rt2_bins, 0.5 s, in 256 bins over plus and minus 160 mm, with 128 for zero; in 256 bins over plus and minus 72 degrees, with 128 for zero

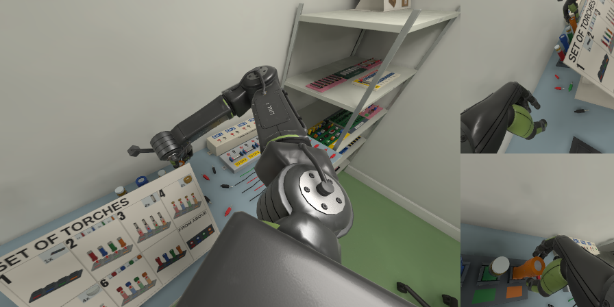R 457 -348 125, -1 0 -100, 60 -80 0, 43, tips 14 18 124, 24 76 125, 6 76 125, -10 40 66, -22 39 59. L 557 194 232, 0 0 -100, -50 87 0, 13, tips 15 -27 124, 15 -66 125, 7 -44 74, -10 -40 66, -21 -39 60. Base. Head -59 44. Camera 66 -71 619, 37 -62 -70, -86 -51 0

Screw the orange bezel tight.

0 128 128 128 128 128 128 202 129 138 127 128 120 128 128 121 127 128 129 127 128 128 128 128 128 128 128 128 128 222 128 128 128 128 128 128 128 128 128 128 128 128 128 128 128 128 128 128 128 128
